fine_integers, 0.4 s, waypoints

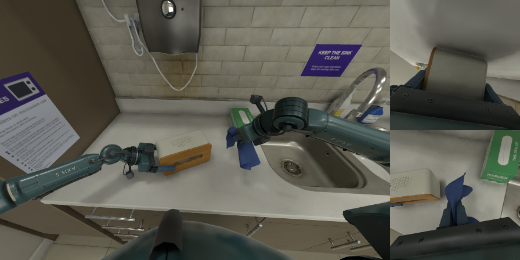R 438 -224 160, 54 17 -83, 32 -95 1, 9. L 472 46 48, 20 -84 -50, 97 23 0, 100. Base. Head -9 40. Camera 114 -13 494, 76 -11 -64, -15 -99 0
43755,-22419,16020,-28866,-4770,-8941,890,47152,4615,4798,13619,17258,-7900,9958,0,0,0,-1497,6998

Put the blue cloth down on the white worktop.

43804,-22420,13276,-28886,-4731,-8954,658,47139,4611,4888,13619,17258,-7900,11000,-11,3,0,-1477,6988
